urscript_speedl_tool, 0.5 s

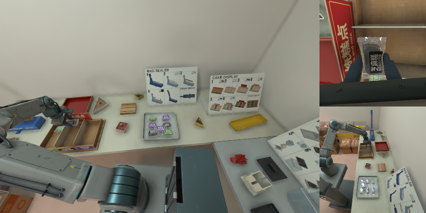R -582 630 466, -1 97 23, 15 22 -96, 38. Base. Head -86 46. Camera 724, 0 72 70, 100 0 0

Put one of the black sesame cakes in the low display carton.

speedl(in_tool([-0.001, 0.001, 0.015, 0.00, 0.00, 0.00]), a=5)
rq_move(171)
set_base([0.000, 0.000, 0.000])
set_head([0.00, 0.00])
